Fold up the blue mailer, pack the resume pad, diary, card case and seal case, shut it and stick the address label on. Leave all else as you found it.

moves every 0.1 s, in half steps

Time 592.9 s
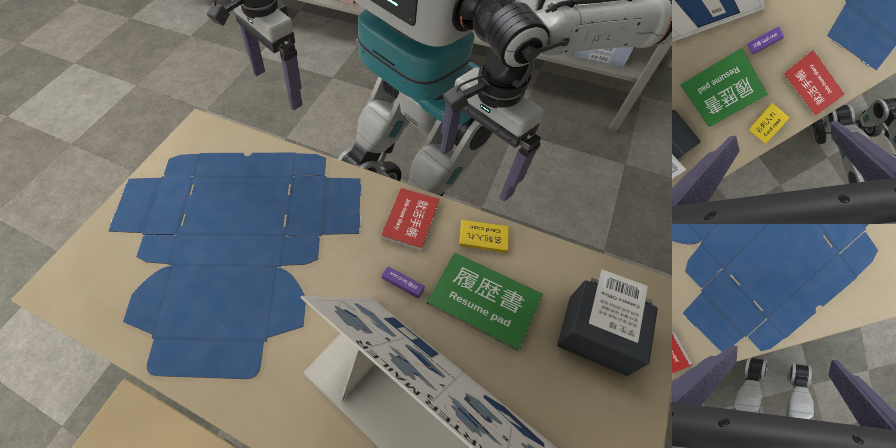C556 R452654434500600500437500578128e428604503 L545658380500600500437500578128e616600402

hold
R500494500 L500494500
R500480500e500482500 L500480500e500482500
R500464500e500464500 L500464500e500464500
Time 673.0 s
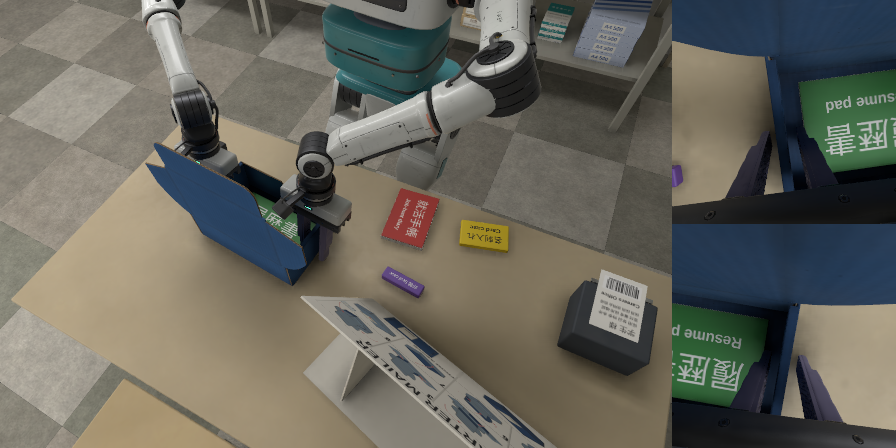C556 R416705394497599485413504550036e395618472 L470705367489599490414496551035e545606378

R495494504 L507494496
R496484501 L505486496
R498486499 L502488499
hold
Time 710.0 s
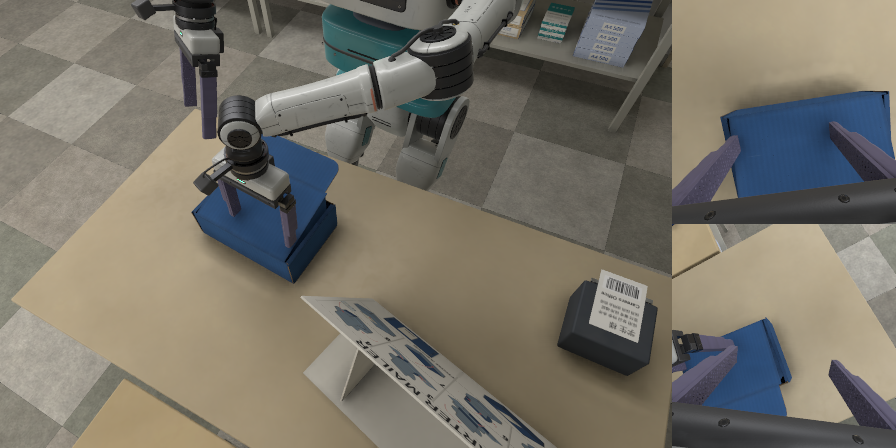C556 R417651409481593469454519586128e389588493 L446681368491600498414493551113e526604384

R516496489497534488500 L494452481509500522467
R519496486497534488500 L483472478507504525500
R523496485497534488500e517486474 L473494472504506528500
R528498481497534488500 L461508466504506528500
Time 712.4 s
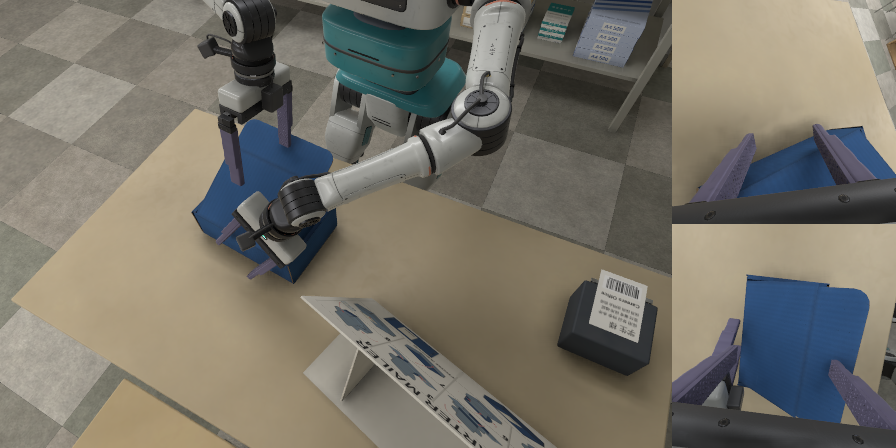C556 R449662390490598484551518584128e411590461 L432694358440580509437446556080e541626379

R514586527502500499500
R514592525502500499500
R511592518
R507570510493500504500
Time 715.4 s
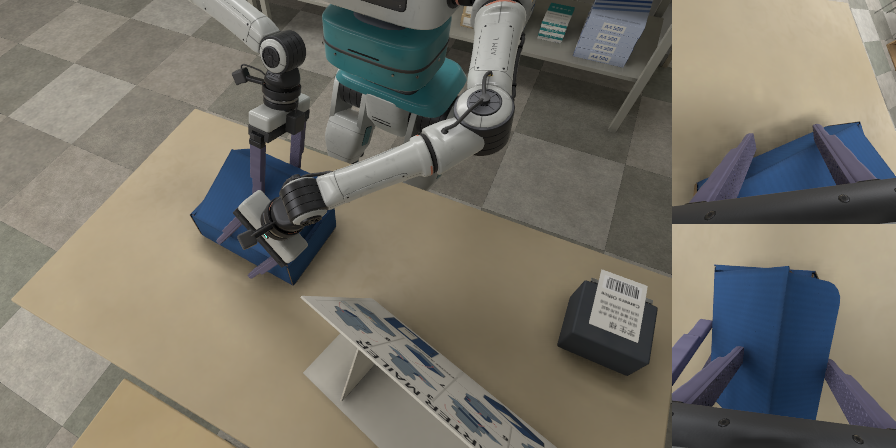C556 R451681395483595473549532581111e409595461 L433693358440580509437446556080e542626378

R477492463489502505485
R480496466489500505500
R485508477493500504490 L500504506
R489510482505500496500
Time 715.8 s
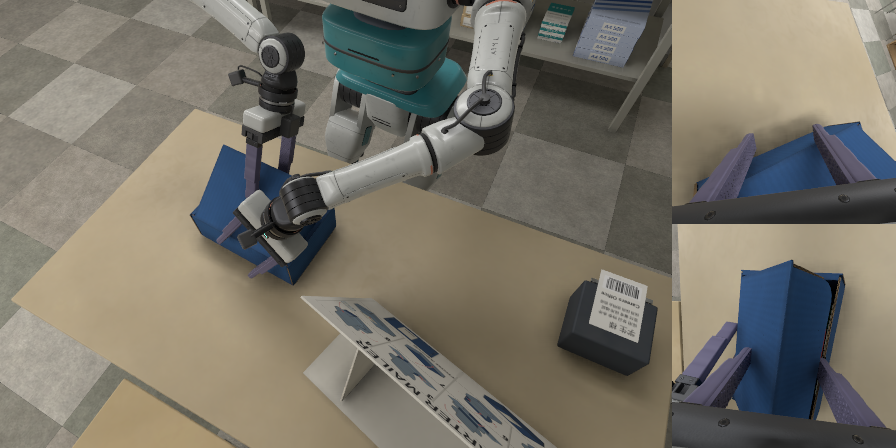C556 R447679388478591464547542578090e410594461 L433693358440580509437446556080e542626378

R494520493521502488500
R495524497527502484500
R498528501528500481500
R501524502525500484500
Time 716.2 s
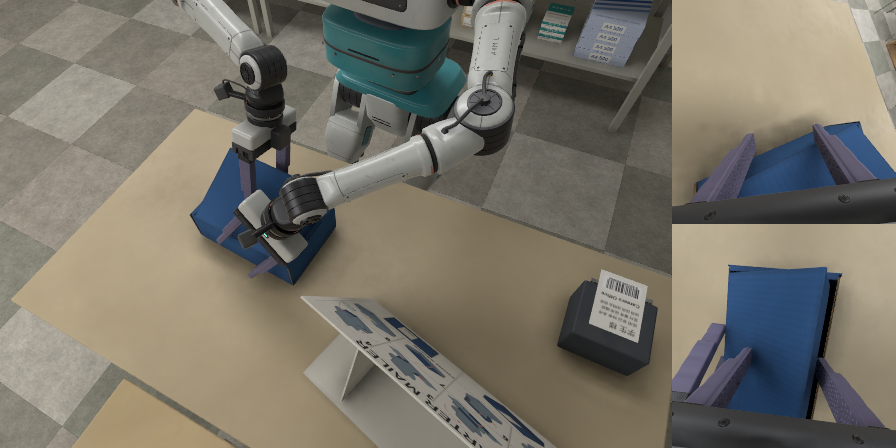C556 R447681387486597478550526583089e410598459 L433693358440580509437446556080e542626378

R501518502518502489500
R505516509514500490500
R508514514512500492500
R508510514
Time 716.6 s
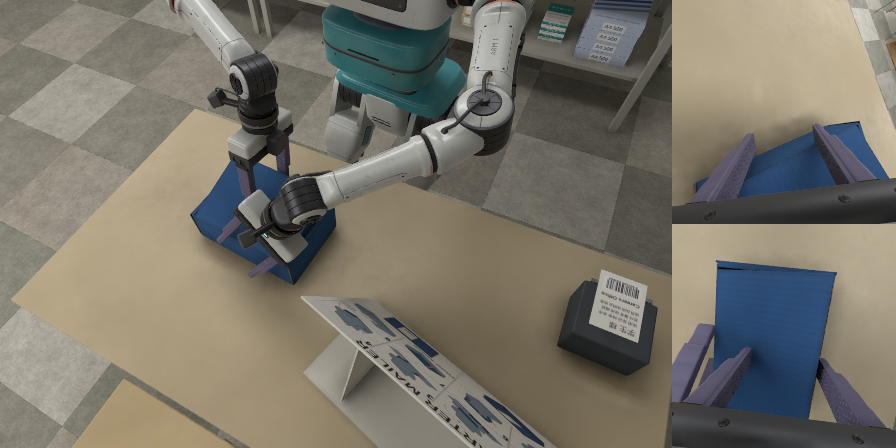C556 R447683388492599488551515585090e411601457 L433693358440580509437446556080e542626378

hold
hold
R501506504
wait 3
R500500500500500500500 L500500500
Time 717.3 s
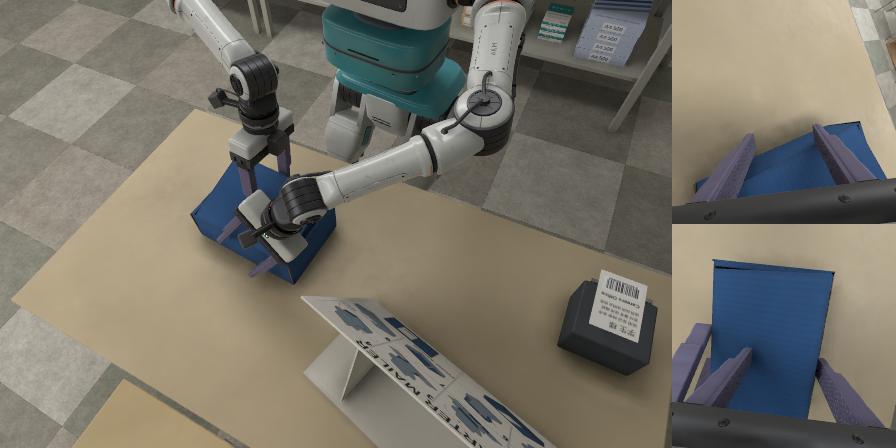C556 R448683389493599489552514585089e411601457 L433693359440580510437446556080e542626378

hold
hold
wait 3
R501504504502500499500
R502506506501500498500 L499500502
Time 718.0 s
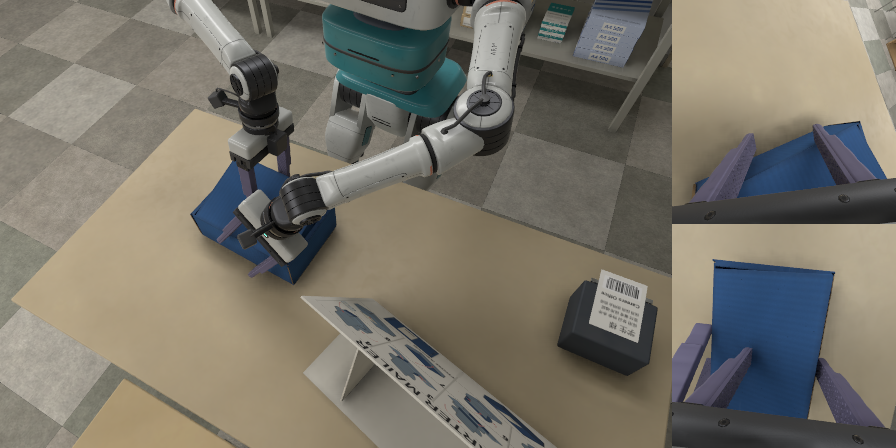C556 R448683389493599489552514585089e411601457 L433693359440580510437446556080e542626378

hold
R501506504
R503504503502500499500
hold
R503504503504500499526
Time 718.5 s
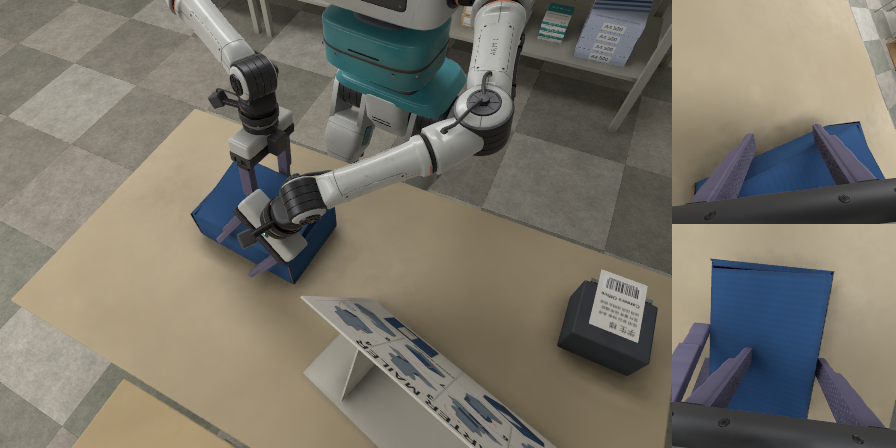C556 R448684389493599489552513585089e411602458 L432693359440580510437446556080e542626378

R505506511505498496500
R509510518507496496500
R508514514507498496500
R503518503505500496500
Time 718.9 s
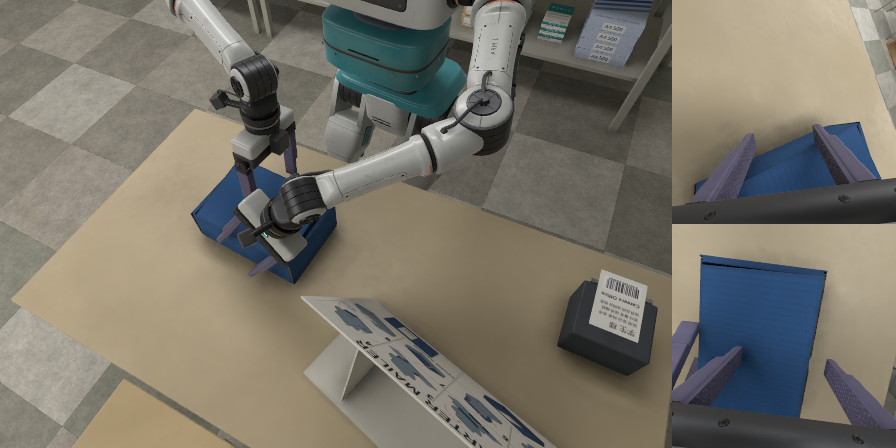C556 R449685392495600492551509586115e410603457 L432693359440580509437446556080e542626378

R500520500505500496500 L498498494
R500520500505500496500 L495494491
R500516500 L494490487500498500500
R500510500 L494484485
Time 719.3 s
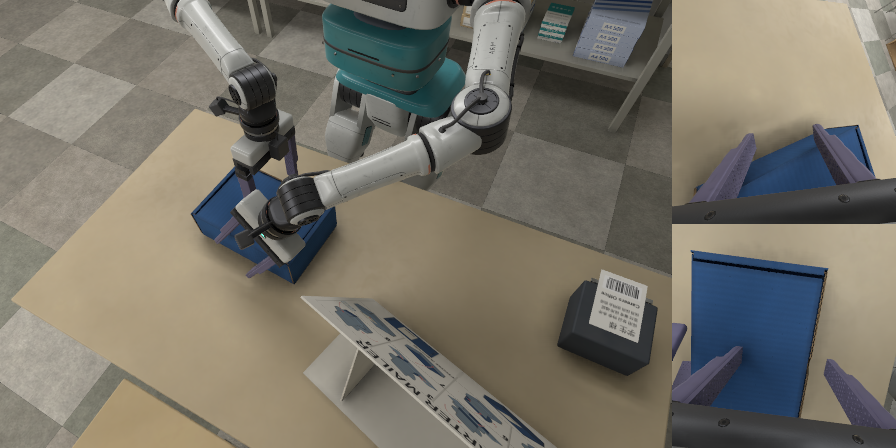C556 R450688392497600494551506586115e411605457 L432692357440580509437446555080e541626379

R500494500502500499500 L494474485
R500472500500500500500 L493462490
R500448500498500501500 L496444493
R501440504497500503500 L499434496
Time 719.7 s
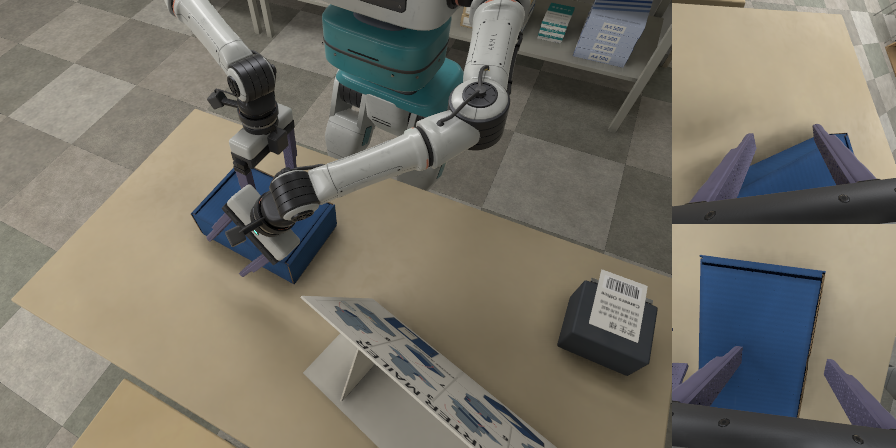C556 R450682392496600493551507586115e410602458 L430684355440580509436446555080e539622379

R501462504 L499456498
hold
R500500500
hold
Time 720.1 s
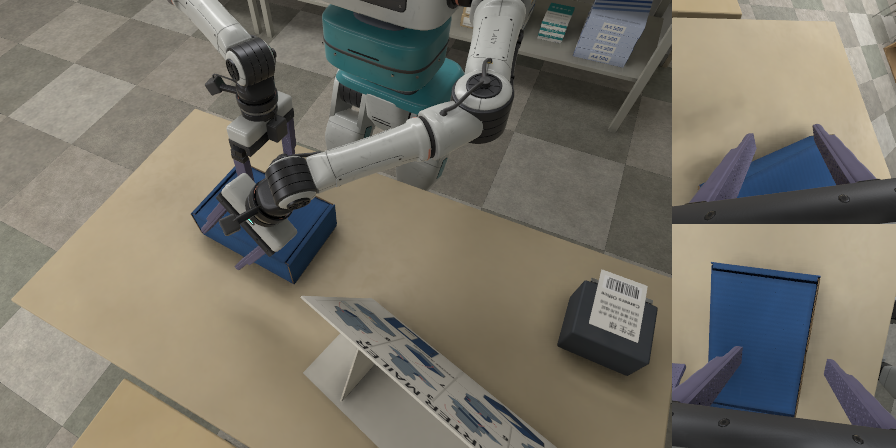C556 R450677392495600493551509586115e410599458 L430678355440580509436446555080e540619378

hold
hold
hold
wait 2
R484498501498484499460 L545494497501488502460
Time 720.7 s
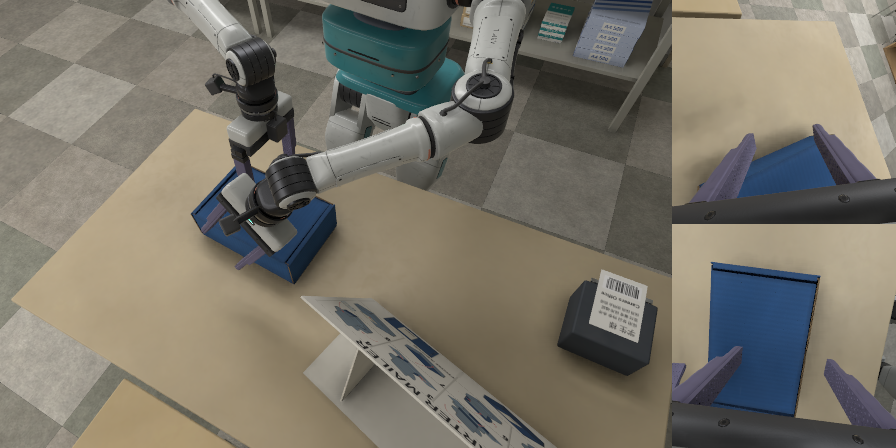C556 R450677392496600492549509587115e410599458 L431678355440580508436446554080e540619378

R467496501494468500460 L588488495502478506460
R461492503494464502460 L607484496502474508460
R461492503494464502500 L606486500504474507473
R459494502494464500460 L604490499506476507500e620482511
